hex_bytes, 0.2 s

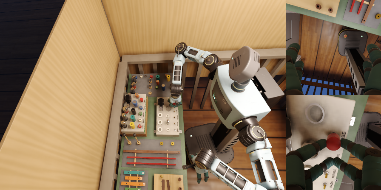R 97 1268 663, 0 100 0, 99 0 11, 19, tips 18 -17 130, 19 18 130, -19 5 126, -19 -5 126. L 168 1057 167, 0 100 0, -19 0 98, 112, tips 19 66 131, 19 -66 131, -19 -66 131, -19 66 131. Base. Camera 2176, -10 85 51, 99 12 0

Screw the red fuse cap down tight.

8037E57FE800802986F577FE8108008007F17F7800800800800800800800800800800800800000800800800800800800800800800800800800800800800
